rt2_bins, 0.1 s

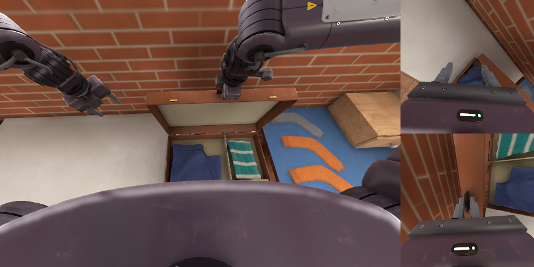R 500 -107 487, 47 1 -88, -88 0 -47, 12. L 472 337 448, 27 -1 -96, 60 -78 18, 69. Base. Camera 122 -1 847, 48 -2 -88, -4 -100 0

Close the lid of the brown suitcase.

0 120 128 126 128 125 128 227 128 128 128 128 128 128 95 128 128 128
